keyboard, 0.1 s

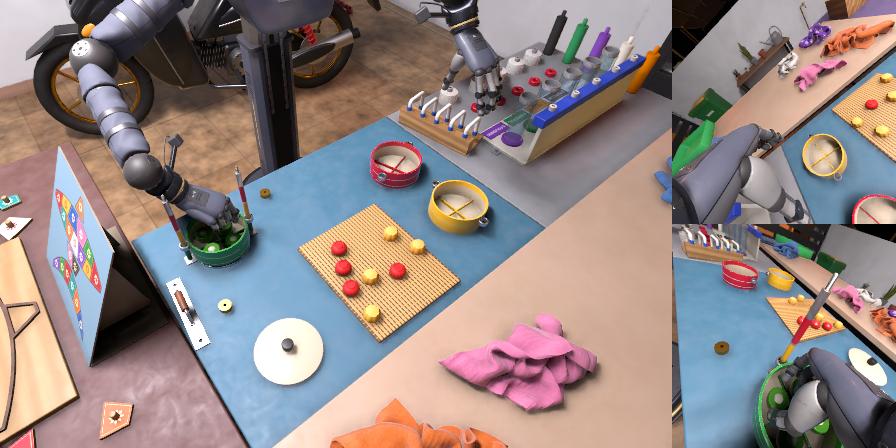R -267 756 660, 5 97 25, 98 0 -22, 27, tips 16 18 125, 15 76 126, 7 44 68, -10 42 60, -22 40 54. L 291 525 819, 0 100 0, -56 0 83, 96, tips 15 12 123, 21 -106 124, 4 -106 125, -13 -107 122, -28 -104 102. Base. Camera 818, 1 76 65, 100 -1 0

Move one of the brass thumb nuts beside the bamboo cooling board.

R> d3 r20 s3 k1 e1 z6 middle 0 0 1 ring 0 0 1 little 0 0 1
